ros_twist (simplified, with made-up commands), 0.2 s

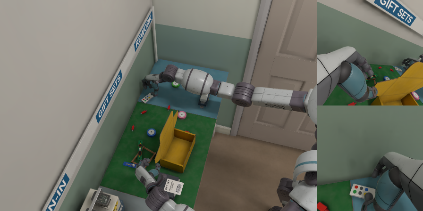R 1101 -200 60, 14 29 -95, 90 -43 0, 30, tips 24 23 135, 24 93 136, 8 55 93. L 811 321 190, 5 -83 -56, -100 -5 -2, 34, tips 22 -31 153, 30 -85 155, 6 -85 154. Camera 378 974 1686, 30 -53 -79, -90 -43 -5

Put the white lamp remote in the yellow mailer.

right_twist: {linear: {x: 0.013, y: 0.030, z: -0.086}, angular: {x: 0.00, y: 0.00, z: 0.00}}
right_gripper: {position: 0.030}
right_thumb: {thumb_x: 0.000, thumb_y: 0.000, thumb_z: 0.000}
right_index: {index_x: 0.000, index_y: 0.000, index_z: 0.000}
right_middle: {middle_x: 0.000, middle_y: 0.000, middle_z: 0.000}
left_twist: {linear: {x: 0.000, y: 0.000, z: 0.000}, angular: {x: 0.00, y: 0.00, z: 0.00}}
left_gripper: {position: 0.034}
left_thumb: {thumb_x: 0.000, thumb_y: 0.000, thumb_z: 0.000}
left_index: {index_x: 0.000, index_y: 0.000, index_z: 0.000}
left_middle: {middle_x: 0.000, middle_y: 0.000, middle_z: 0.000}
